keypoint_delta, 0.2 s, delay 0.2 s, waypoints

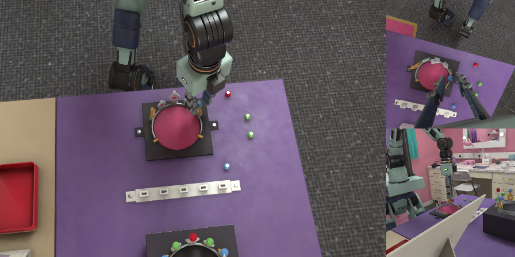R 54 867 420, 1 100 0, 80 -1 60, 32. Camera 947, 4 93 38, 100 -4 0

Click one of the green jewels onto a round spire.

R550470499507500495493500509
